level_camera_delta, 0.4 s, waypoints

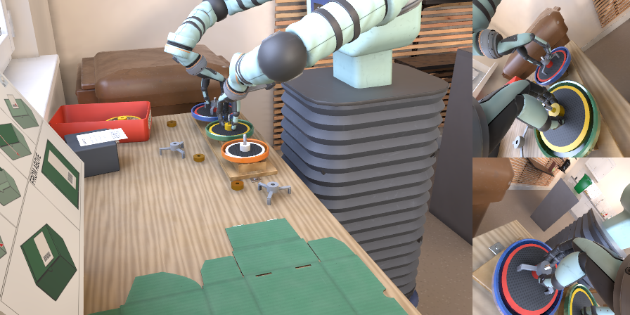R -72 452 1382, 1 100 0, 96 -1 27, 23, tips 12 20 105, 21 57 106, 6 56 105. L -27 471 1230, 0 100 1, 58 0 -82, 23, tips 12 -21 105, 20 -57 106, 5 -57 106. Base. Camera 529, -1 42 91, 100 2 0

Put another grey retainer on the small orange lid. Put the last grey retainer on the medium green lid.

R500477499500509500514t501494500i500508500m500508500 L500475500500499500515t500507500i500493500m500493500 B500500500
